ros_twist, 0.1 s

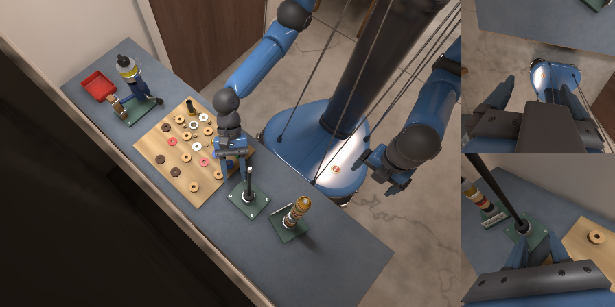R 577 -52 66, 48 57 -66, 76 -65 0, 42. L 337 240 126, 0 0 -100, 0 -100 0, 94. Base. Camera 759 162 892, -25 -30 -92, -70 72 -5

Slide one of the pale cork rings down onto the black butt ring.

right_twist: {linear: {x: 0.057, y: -0.140, z: -0.021}, angular: {x: 0.00, y: 0.00, z: 0.00}}
right_gripper: {position: 0.042}
left_twist: {linear: {x: 0.000, y: 0.000, z: 0.000}, angular: {x: 0.00, y: 0.00, z: 0.00}}
left_gripper: {position: 0.094}
cmd_vel: {linear: {x: 0.000, y: 0.000}, angular: {z: 0.00}}
